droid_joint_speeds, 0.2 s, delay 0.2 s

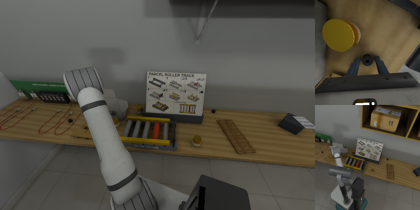R joints 37 39 103 0 37 -79, 489 -329 17, 0 -1 -100, -66 75 -1, 44. Torso joints 515. Base. Head -70 39. Camera -47 69 698, 26 -73 -63, -94 -34 0

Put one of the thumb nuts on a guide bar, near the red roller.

[0.00, 0.00, 0.00, 0.00, 0.00, 0.00, 0.96, 0.000, 0.000, 0.000, 0.00, 0.00, 0.00]
